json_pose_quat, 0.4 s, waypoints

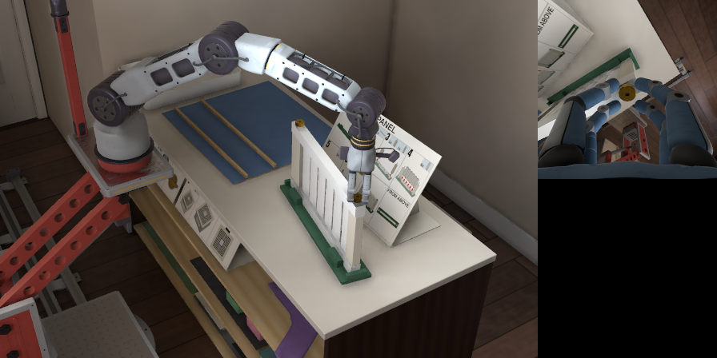R 637 -607 276, 0 0 -100, -62 -78 0, 20, tips 19 -18 146, 18 18 147, -18 18 146, -18 -18 147. Base. Camera -318 -1787 1404, 41 70 -58, 86 -51 0
{"arm": {"position": [0.637, -0.607, 0.276], "rotation": [0.002, -0.944, 0.331, 0.003], "gripper": 0.020, "thumb": [0.019, -0.018, 0.146], "index": [0.018, 0.018, 0.147], "middle": [-0.018, 0.018, 0.146], "ring": [-0.018, -0.018, 0.147]}, "base": [0.000, 0.000, 0.000]}

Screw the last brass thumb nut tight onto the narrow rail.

{"arm": {"position": [0.637, -0.606, 0.267], "rotation": [0.004, -1.000, -0.020, 0.001], "thumb": [0.018, -0.018, 0.147], "index": [0.018, 0.019, 0.147], "middle": [-0.018, 0.018, 0.147]}}
